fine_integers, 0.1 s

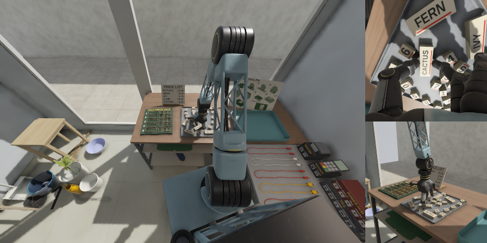R 593 -143 33, 3 1 -100, 96 29 3, 29, tips 0 -28 175, 30 116 164, 0 24 178, -30 118 163. Camera 13 181 908, 60 -18 -78, -29 -96 0
59300,-14338,3330,18584,25084,436,2878,0,-2780,17543,3035,11638,16386,0,2428,17790,-3034,11804,16287

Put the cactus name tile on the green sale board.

59310,-14339,3815,18585,25084,437,1395,0,-2519,17479,3034,11238,16586,0,2099,17693,-3034,11763,16297
